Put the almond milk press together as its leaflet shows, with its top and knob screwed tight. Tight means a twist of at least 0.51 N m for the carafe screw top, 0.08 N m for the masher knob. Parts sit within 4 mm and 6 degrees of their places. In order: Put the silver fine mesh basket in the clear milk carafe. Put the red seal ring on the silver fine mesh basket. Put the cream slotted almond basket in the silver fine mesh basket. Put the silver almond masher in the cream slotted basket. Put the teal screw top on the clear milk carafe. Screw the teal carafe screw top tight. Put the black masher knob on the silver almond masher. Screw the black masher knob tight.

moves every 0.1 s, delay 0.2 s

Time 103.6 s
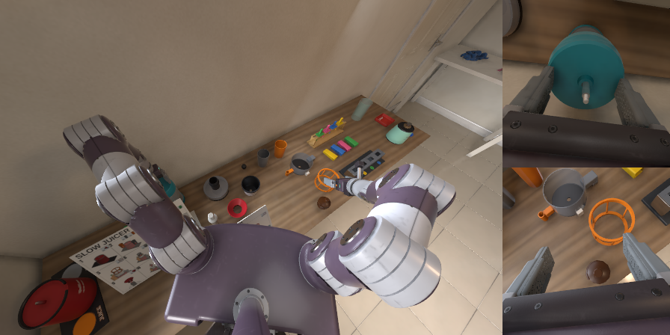C557 R601677347495577564600500508094e577575284 L387687343500600500408500460083e412572315

L500512500500546500500
L500512500500535500500
L501512499500527501500
L501512499500526500500
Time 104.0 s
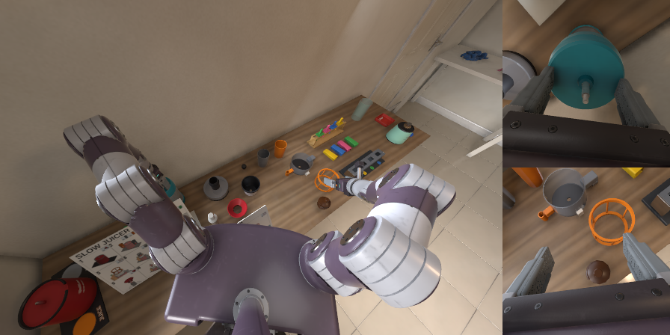C557 R601677347495577564600500508094e577575284 L387687343500600500405500531083e412572315

L501512499500529500500
L501512499500530501500
L501512499500530500500
L501512499500530500500
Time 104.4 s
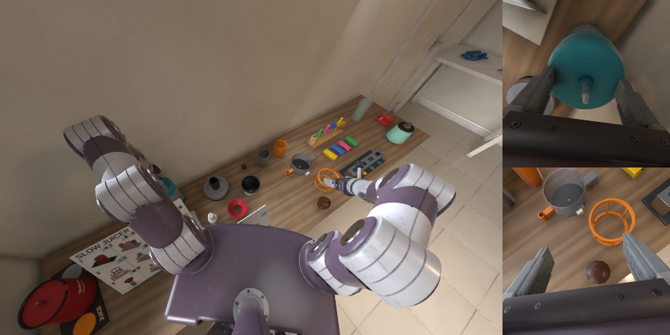C557 R601677347495577564600500508094e577575284 L387687343500600500423500564083e412572315

L501512499500530500500
L501512499500531500500
L501512499500531500500
L501512499500530500500
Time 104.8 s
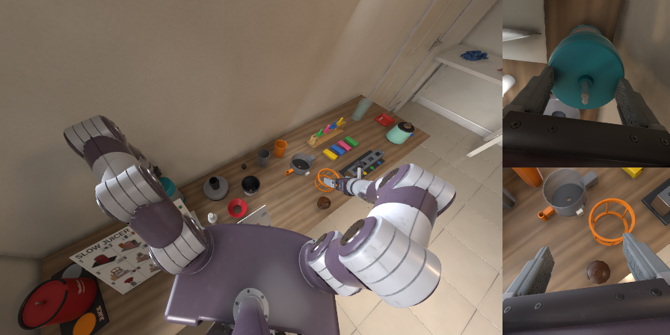C557 R601677347495577564600500508094e577575284 L387687343500600500456500590083e412572315

L501512499500530500500
L501512499500527500500
L501512499500523500500
L498501501500497500500
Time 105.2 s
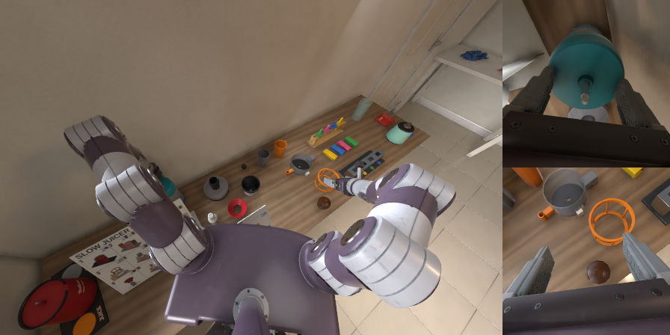C557 R601677347495577564600500508094e577575284 L387687343500600500496500600083e412572315

hold
hold
hold
hold
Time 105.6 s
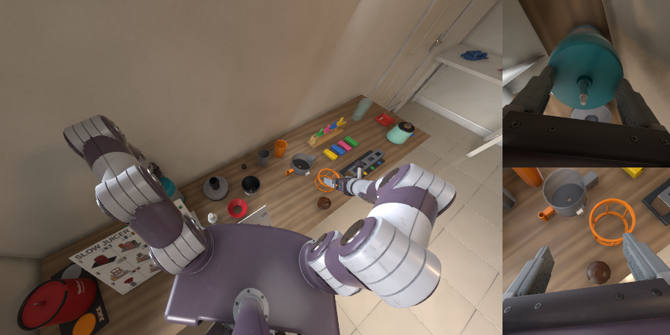C557 R602677347495577564600500508094e578575283 L387687343500600500497500600083e413572314

hold
hold
L499506500
L499512500
L499516500
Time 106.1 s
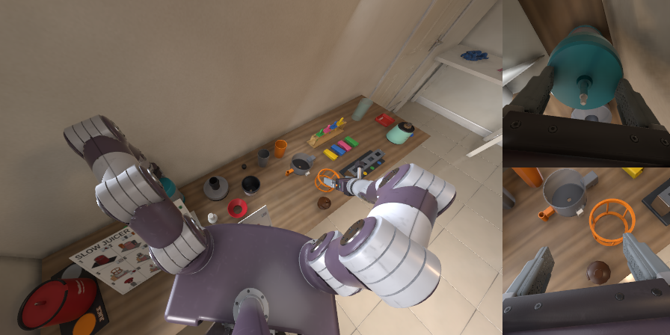C557 R602677347495577564600500508094e577575283 L387687343500600500497500600083e412572314

L499518499
hold
hold
L499518499500502500500
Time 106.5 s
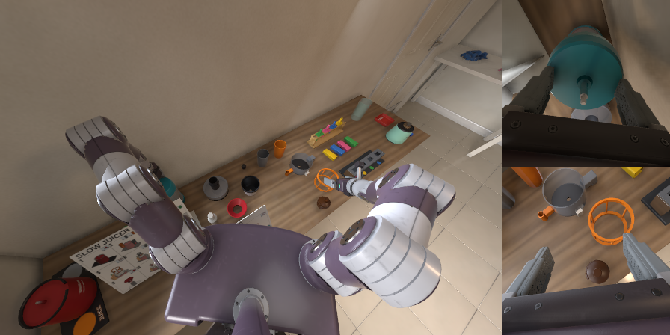C557 R601677347495576564600500508094e576575285 L386687344500600500497500600083e411573316

L499517499500504500500
L499517500500505500500
L499517500500506500500
hold
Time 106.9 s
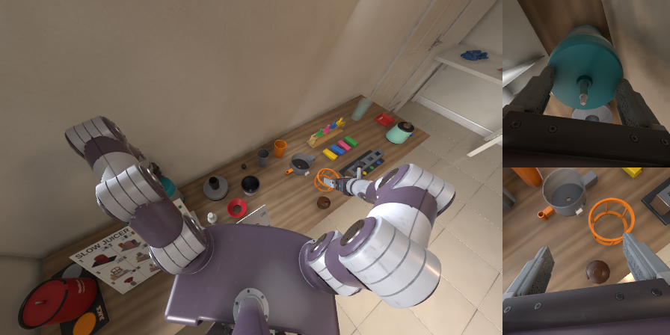C557 R601677347495577564600500508094e576575284 L386687344500600500498500600083e410573316

hold
L499504499
L499491499
L500475498
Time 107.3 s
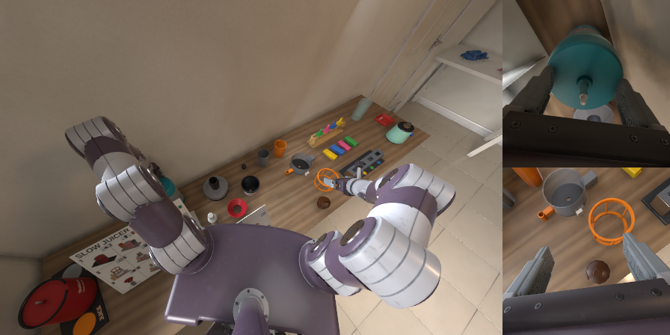C557 R601677347495577564600500508094e576575284 L386687344500600500500500600083e411573316

L504463495501500501478
L513467484502485500500
L522477476504470499500
L534489480505461498500
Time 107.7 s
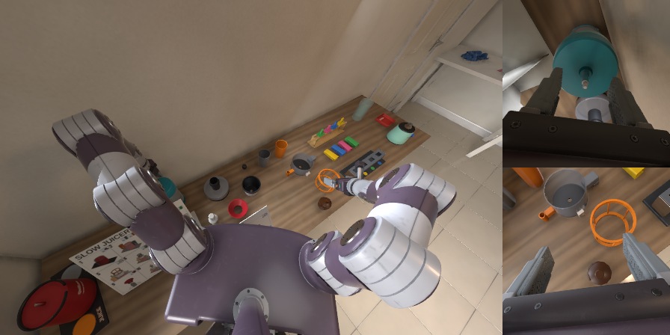C557 R602677347495577564600500508094e578574283 L389677341500600501499499600061e416565310

L545497490506457497500
L551500505506455494500
L553499517507455490500
L553499524507459488500
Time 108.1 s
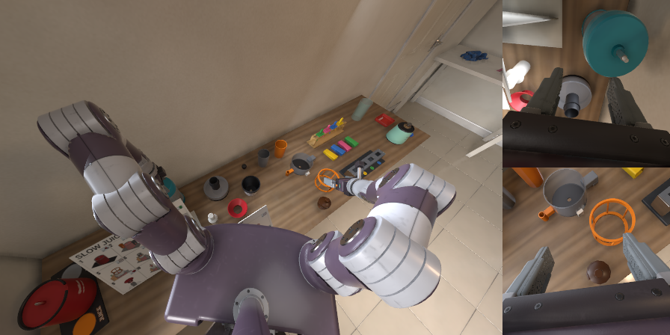C557 R602677347495577564600500508094e578575283 L404674336500600509445493583061e423556305

L552498527506463487500
L551498528504466486500
L551499529503468486500
L551501530502468485500
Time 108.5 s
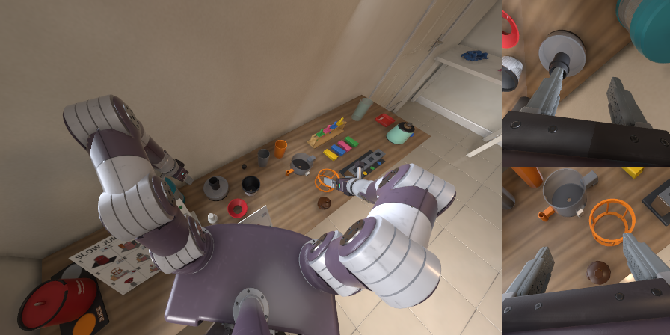C557 R602677347495577564600500507094e578575283 L425673346507598519407499538061e433554307

L550503531501468484500
L548508531500467482500
L546513533498466481500
L542519533496462479500
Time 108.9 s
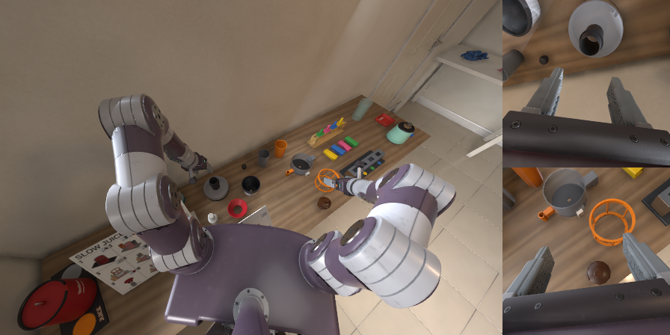C557 R602677347495577564600500507094e577575283 L446675358515596525402518491061e443557313

L537524533494457477500
L533530532493455476500
L529535532492455476500
L525538531491457477500
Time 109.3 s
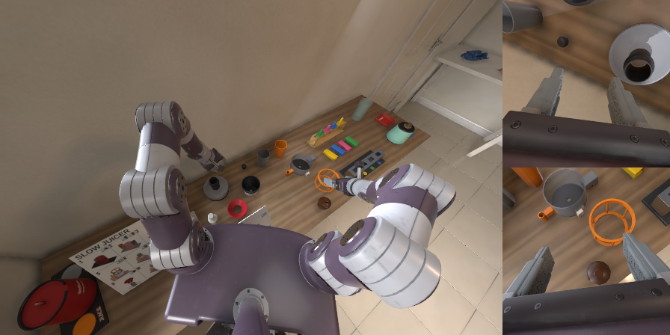C557 R602677347495577564600500507094e577575283 L462685371527592530432540438061e449567323

L522540530490458477500
L520542530489460476500
L520542529488461475500
L519541529487461475500
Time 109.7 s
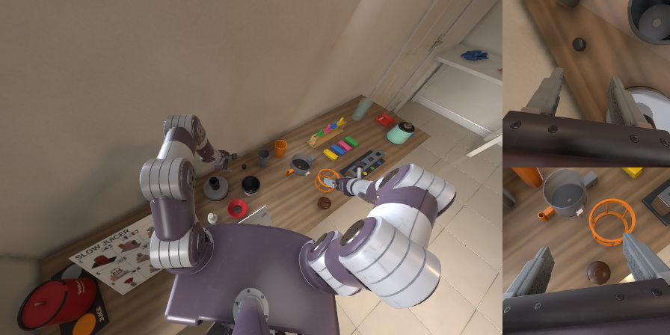C557 R602677347495577564600500507094e577575283 L473702383535587535496539408061e452585334

L519539528486463476500
L516533523488470480500
L512524517491478485500
L506512510496487491500
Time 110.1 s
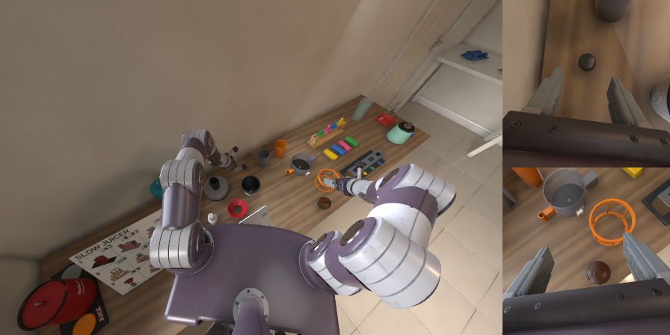C557 R602677346495577564600500507094e577575282 L481719395543581539554511416061e455607342

hold
L500499500
hold
hold
